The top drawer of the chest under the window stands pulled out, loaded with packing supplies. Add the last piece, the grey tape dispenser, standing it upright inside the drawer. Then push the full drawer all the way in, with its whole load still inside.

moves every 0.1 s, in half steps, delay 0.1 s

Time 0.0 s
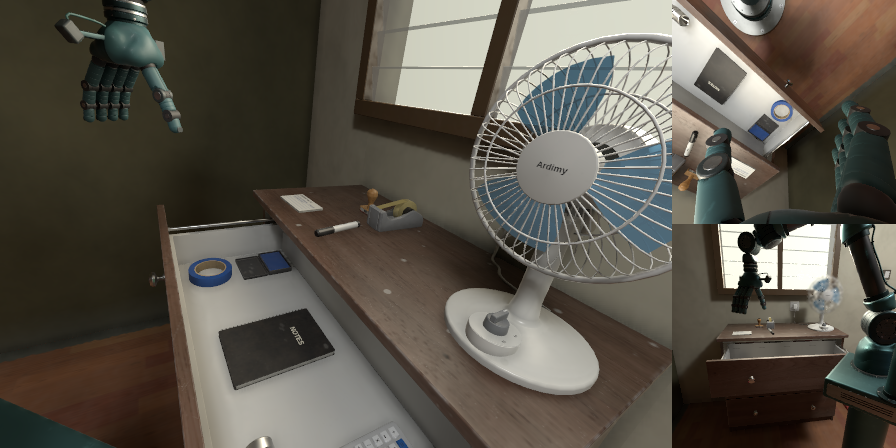C523 R412521395500600500403500526126t500424645i535574647m512574647r488574647l465574647

hold
R508500502500502500500t500503500i500496500m500496500r500496500l500496500
R519502507502504501500t500507500i500493500m500493500r500493500l500493500
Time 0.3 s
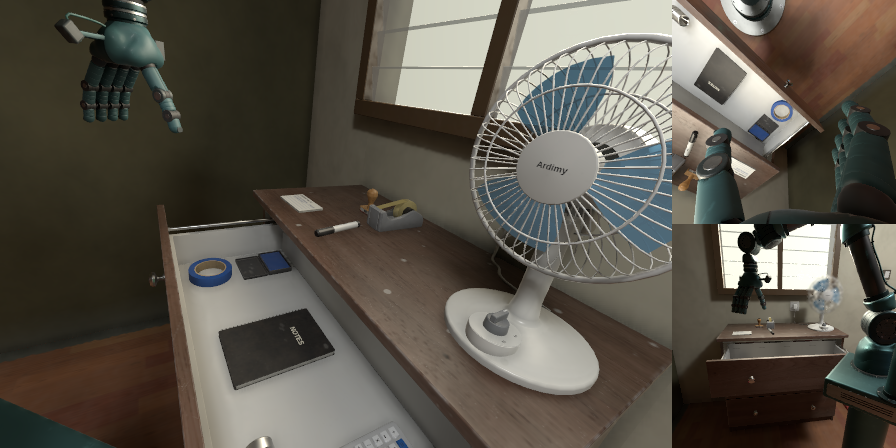C523 R413521395500600500403500526126t500425645i535573647m512573647r488573647l465573647

R540506514504506502500t500510500i500490500m500490500r500490500l500490500
R558508518504510502500t500510500i500490500m500490500r500490500l500490500
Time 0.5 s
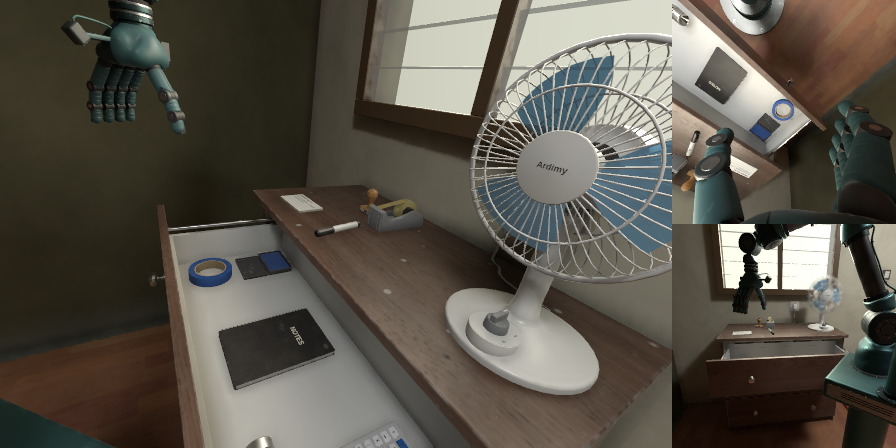C523 R416522397499600501404499528118t500430645i535567647m512567647r488567647l465567647

R578510524505512503500t500509499i500489499m500489499r500489499l500489499
R590510530507514504500t500508499i500489499m500489499r500489499l500489499
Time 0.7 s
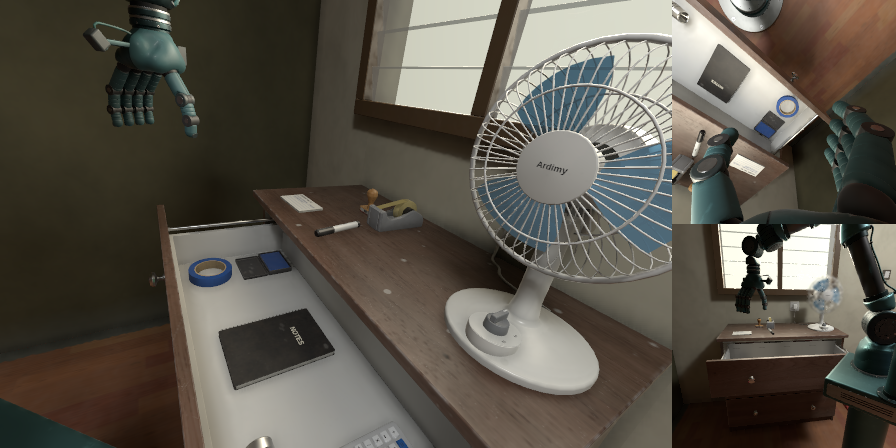C523 R424523399498600503405498533106t500435645i535560647m512560647r488560647l465560647

R600512533507518504500t500507500i500489500m500489500r500489500l500489500
R597514534508518502500t500506499i500496500m500496500r500496500l500496500
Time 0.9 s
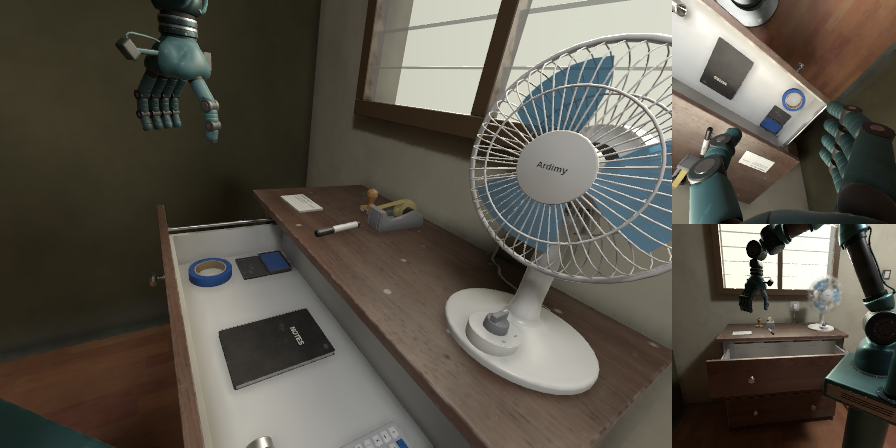C523 R435524403497600506408495539096t500439645i535553646m512553646r488553646l465553646

R600514533508516502500t500507499i500496500m500496500r500496500l500496500
R600512533508516502500t500508499
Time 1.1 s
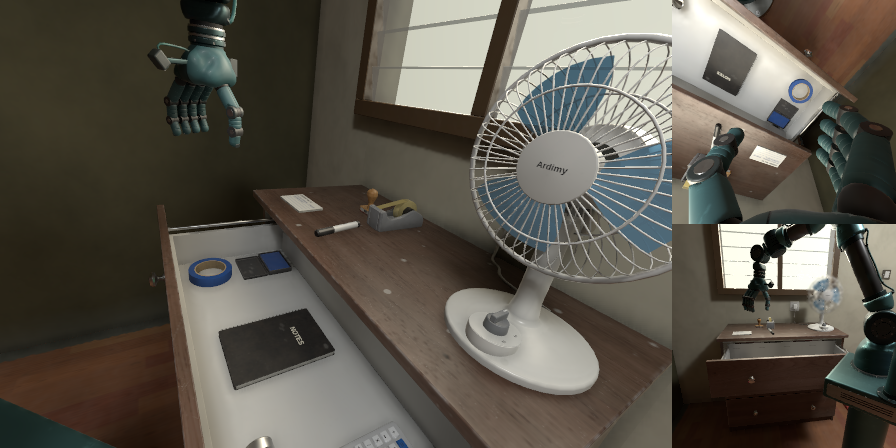C523 R446526407497600509411493544091t500442645i535551647m512551647r488551647l465551647

R600512533507516504500t500505501i500495500m500495500r500495500l500495500
R600512533507518504500t500499500i500499500m500499500r500499500l500499500
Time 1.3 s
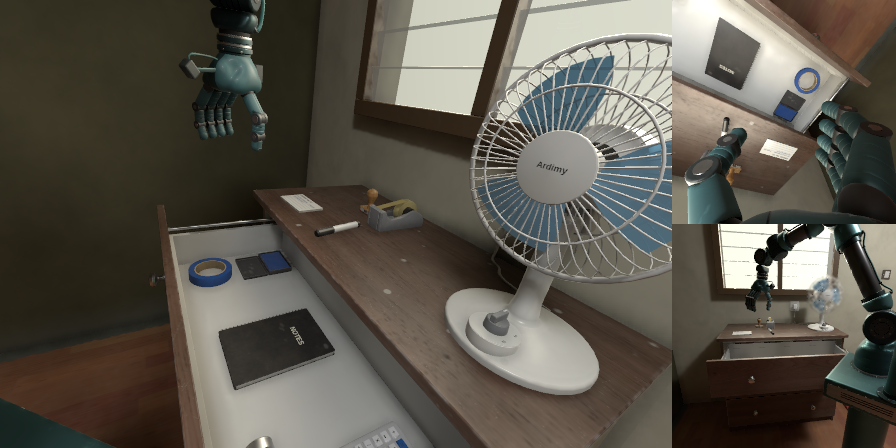C523 R457527410496599511413491549086t500446645i535549646m512549646r488549646l465549646

R600514533508518502500t500501500
R598512532508516502500t500504500i500499500m500499500r500499500l500499500
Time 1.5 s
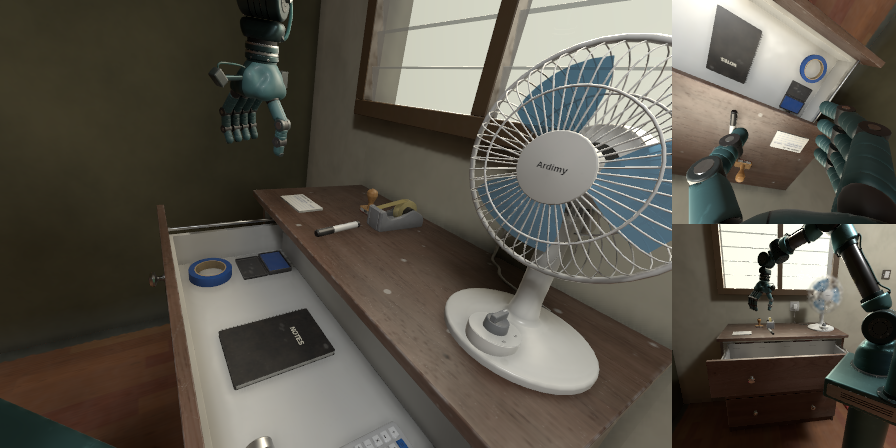C523 R468528414496599514417488555085t500445645i535549646m512549646r488549646l465549646

R598512532507516504500t500504499i500501500m500501500r500501500l500501500
R600514533507518504500
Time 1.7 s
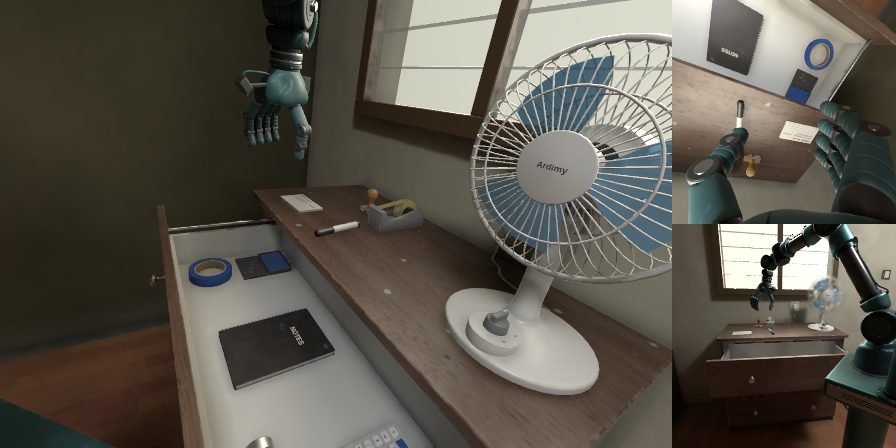C523 R479530417495598517421486559083t500447645i535548646m512548646r488548646l465548646

R600514533508518502500t500501500
R600514533508516502500
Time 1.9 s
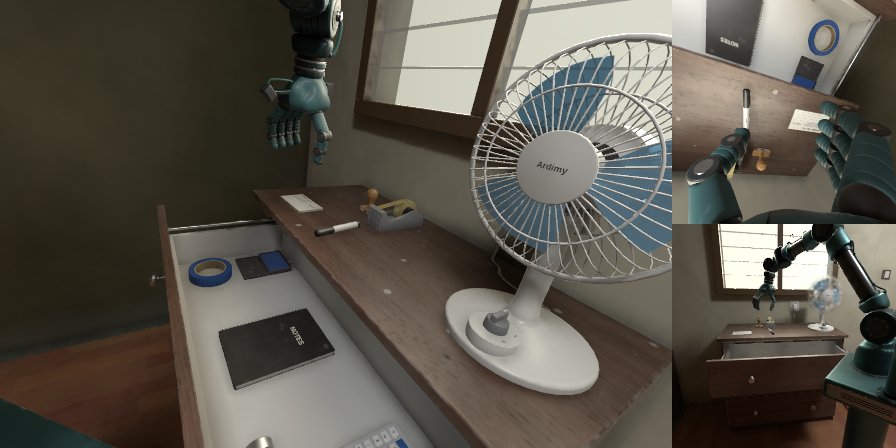C523 R489531421495598520425483564082t500449644i535549646m512549646r488549646l465549646

R598512532508516502500
R600512533510518503500
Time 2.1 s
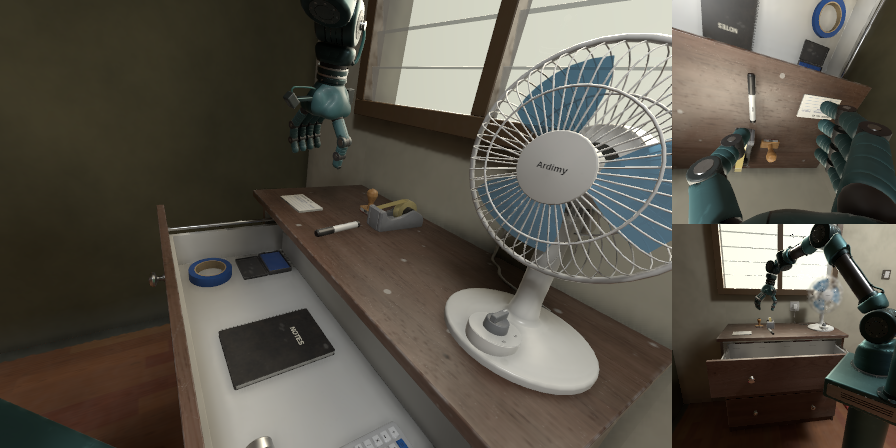C523 R500533424496597523429481568083t500448644i535549646m512549646r488549646l465549646

R600512533509518505500
R598514532507516504500
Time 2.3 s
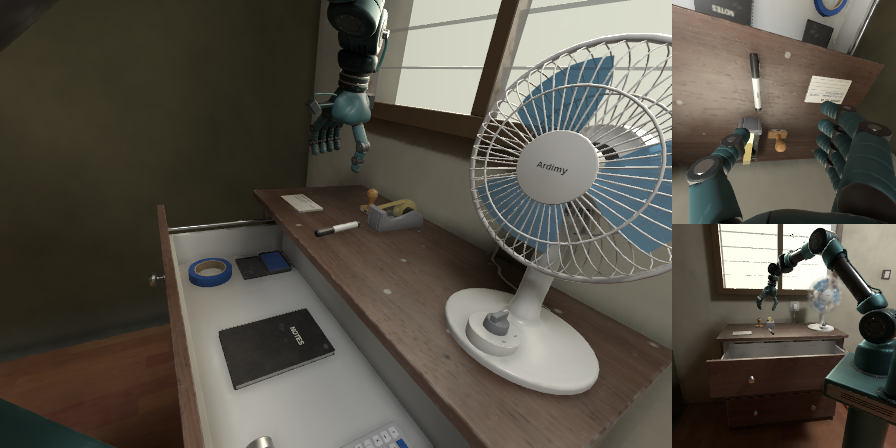C523 R511534428496596526434477572083t500448645i535549646m512549646r488549646l465549646

R600516533508516502500
R597518534508518502500
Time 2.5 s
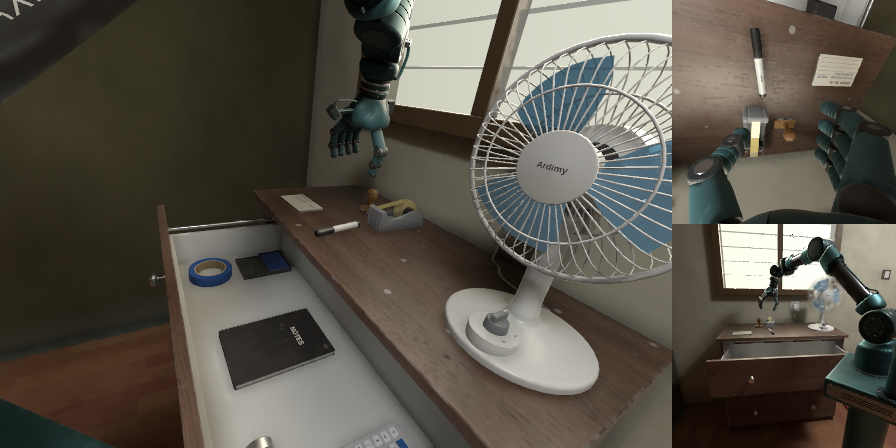C523 R522535432496596529439475575083t500448645i535549646m512549646r488549646l465549646

R594528532507516504500
R590538530507514504500
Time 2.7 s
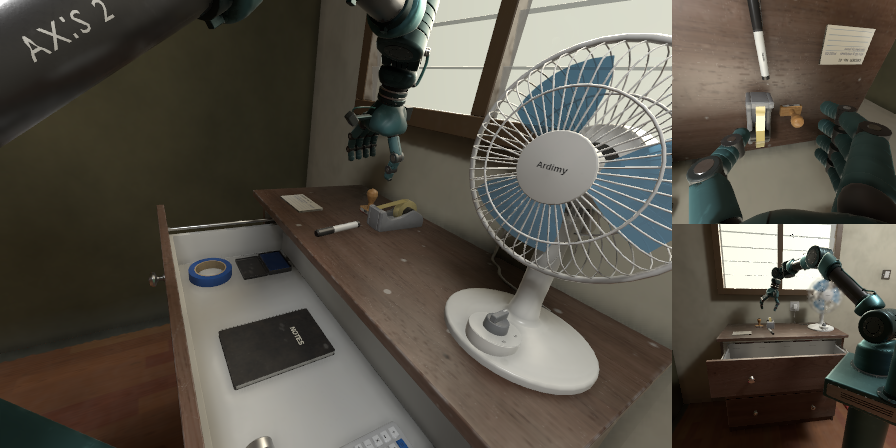C523 R530537434497595531443473578083t500448645i535549646m512549646r488549646l465549646

R579546525508514502500
R567550523506512501500
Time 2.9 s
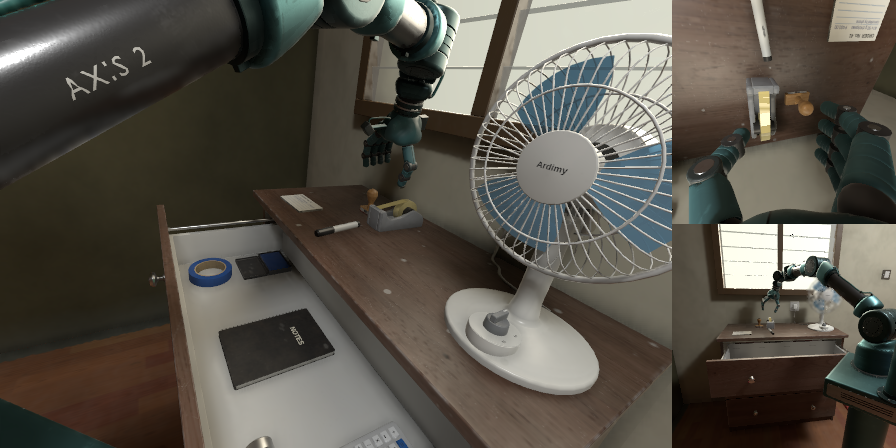C523 R541543438498594534449470580083t500448645i535549646m512549646r488549646l465549646

R547544517504508500500
R530534511
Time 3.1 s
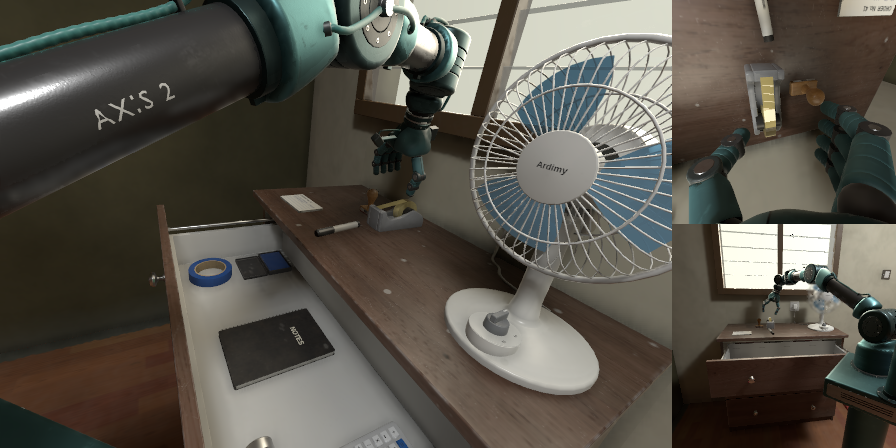C523 R547548440498594535452468582083t500448645i535549646m512549646r488549646l465549646

R517516506502502501500
R505508503
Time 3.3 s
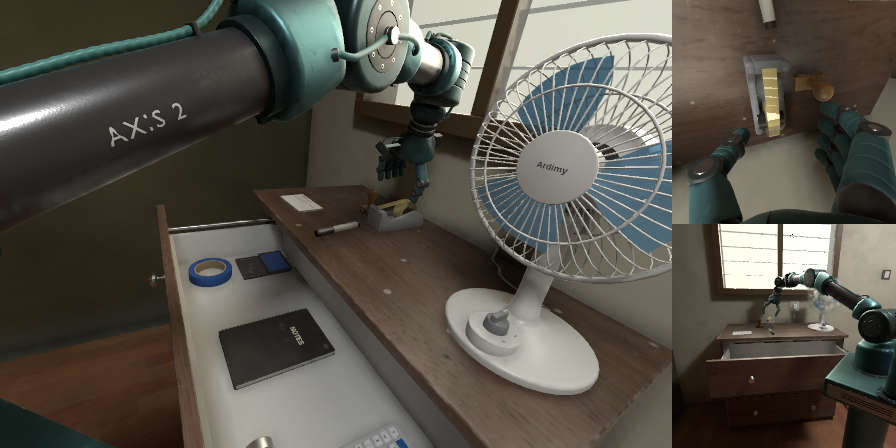C523 R549550440498593536452468582083t500448645i535549646m512549646r488549646l465549646

hold
hold
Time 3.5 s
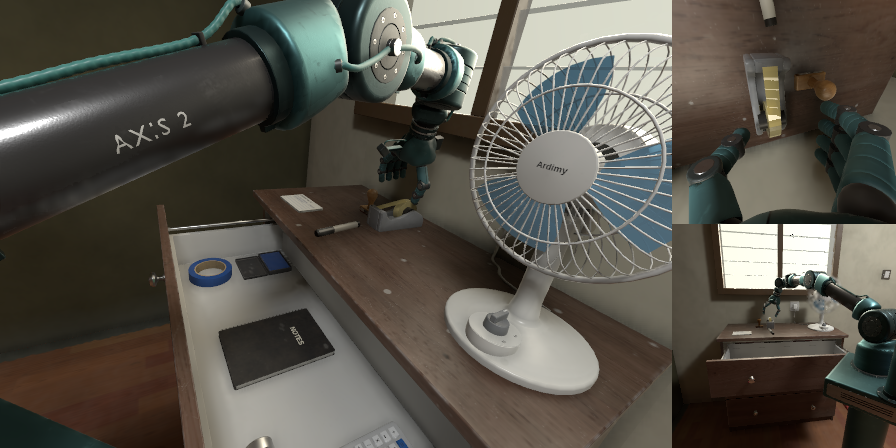C523 R549551440498593536453468582083t500448645i535549646m512549646r488549646l465549646

R500502500t500501500i500499500m500499500r500499500l500499500
R500512500t500504500i500496500m500496500r500496500l500496500
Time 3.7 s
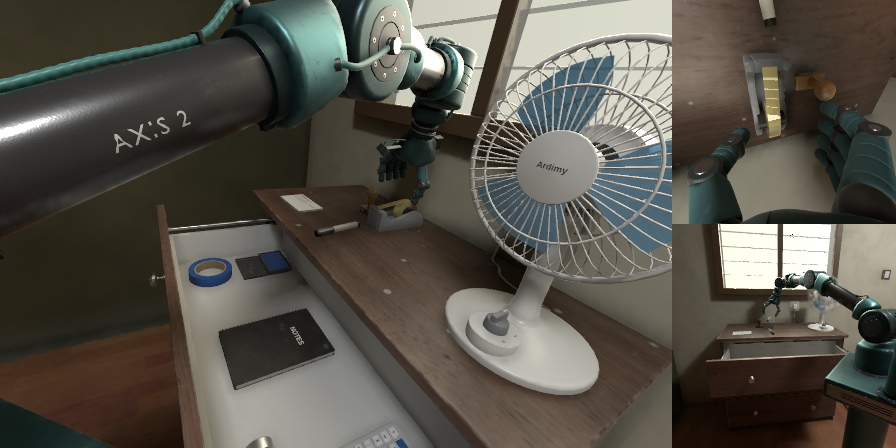C523 R549551440498593536453468582083t500448645i535549646m512549646r488549646l465549646

R501528498497500501500t500506500i500495500m500495500r500495500l500495500
R501546498495500502500t500505500i500495500m500495500r500495500l500495500
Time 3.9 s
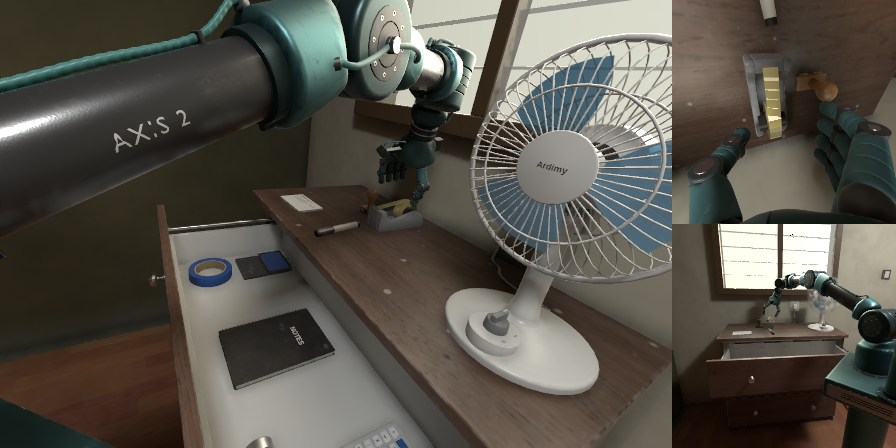C523 R549552440498593536453468582080t500449645i535547646m512547646r488547646l465547646

R503556499494500504500i500495500m500495500r500495500l500495500
R502556501495500504500i500495500m500495500r500495500l500495500
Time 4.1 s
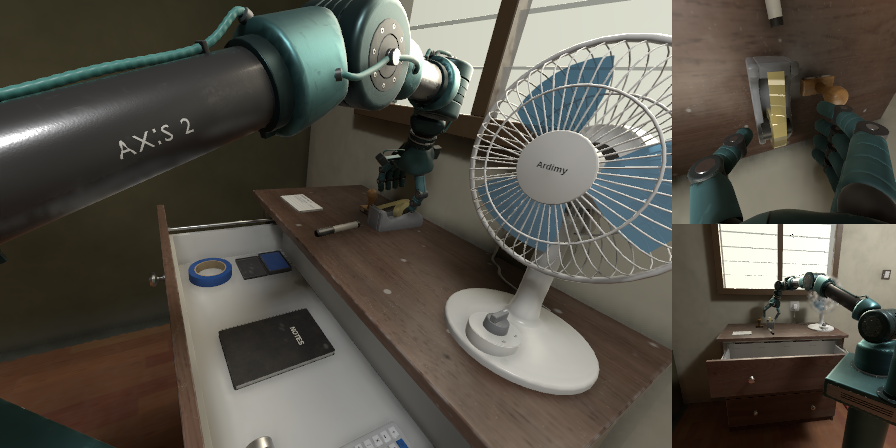C523 R549559440497594533453469583073t500452645i535544646m512544646r488544646l465544646

R500554500496502503500t500502500i500495500m500495500r500495500l500495500
R500546500496502503500t500503500i500495500m500495500r500495500l500495500
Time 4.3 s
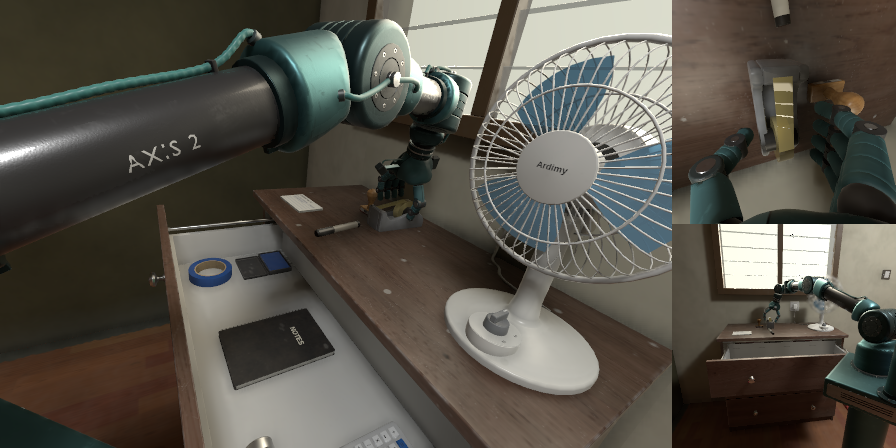C523 R549565440496595532454470583070t500453645i535541646m512541646r488541646l465541646

R500534500t500504500i500495500m500495500r500495500l500495500
R503520499t500504500i500495500m500495500r500495500l500495500
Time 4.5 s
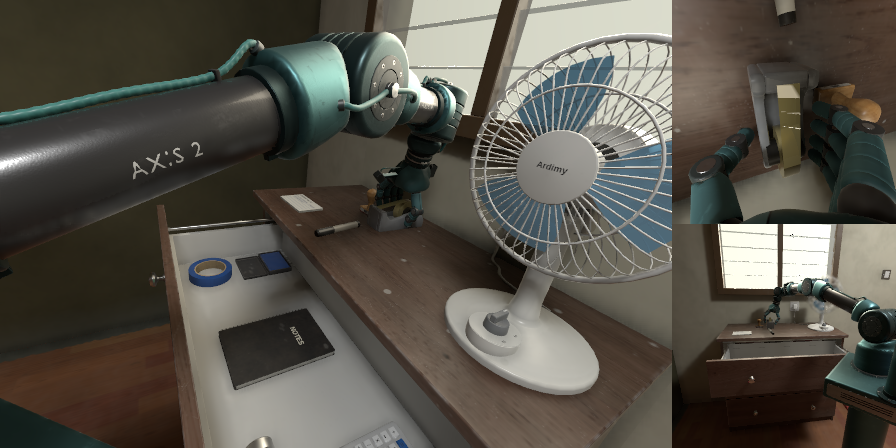C523 R549569440495595531454470584066t500454645i535538646m512538646r488539646l465539646

R500506500t500504500i500495500m500495500r500495500l500495500
R500502500t500505500i500495500m500495500r500499500l500500501
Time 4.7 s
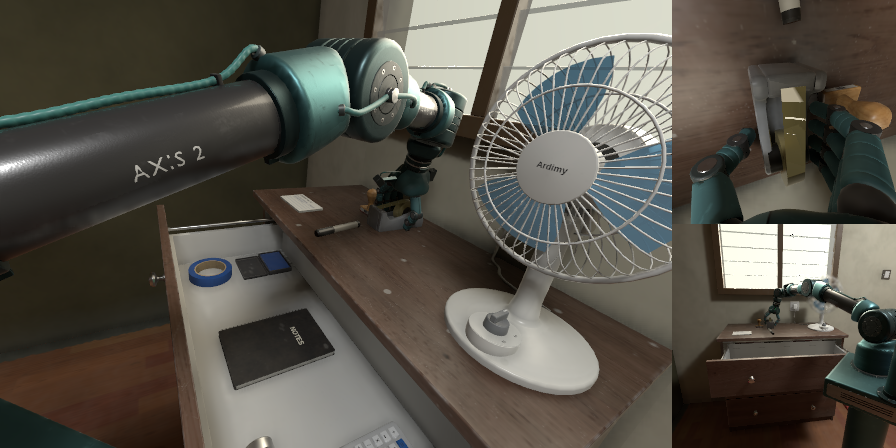C523 R549570440495595531454470584062t500456645i535536646m512536647r488537647l465537647

R500504500t500505500i500499500m500501500r500501500l500501500
Rt500505500i500501500m500501500r500501500l500501500
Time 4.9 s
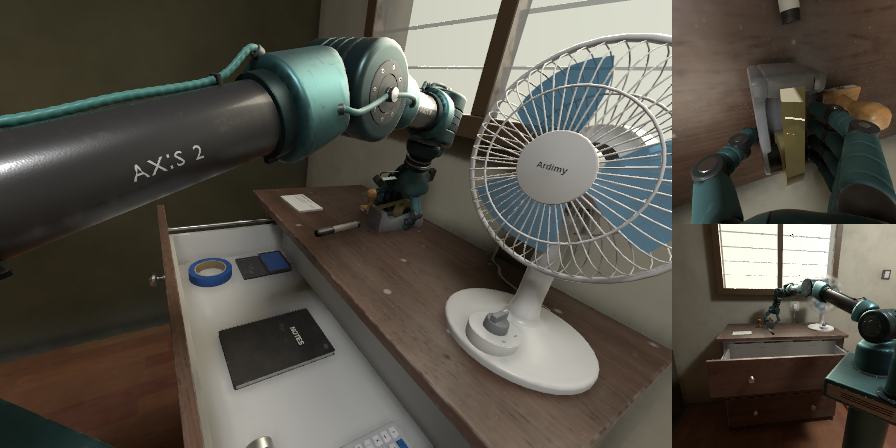C523 R549570440495595531454470584060t500458645i535535647m512536647r488537647l465538647

R501504498t500505500
Rt500505500i500497500m500497500r500497500l500497500
